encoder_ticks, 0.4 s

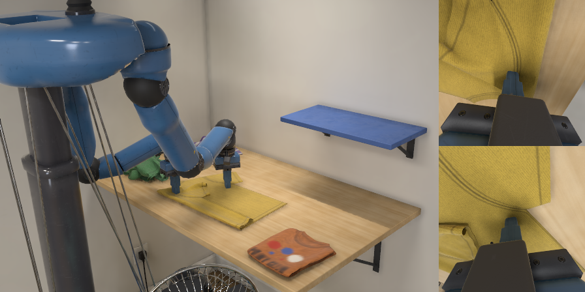R joints -26 29 69 0 -99 -34, 554 14 14, 0 -1 -100, 86 -50 0, 0. L joints -19 -5 116 0 -111 -76, 381 114 18, 0 1 -100, -100 9 0, 0. Torso joints 622. Base. Camera -617 -1297 815, 62 71 -34, 75 -67 -4
1752,2378,2839,2045,925,1664,0,1834,1996,3363,2044,786,1178,0,622,0,0,2048

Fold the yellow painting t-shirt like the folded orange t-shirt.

1753,2379,2835,2045,928,1663,0,1834,1981,3376,2044,786,1179,0,622,0,0,2048
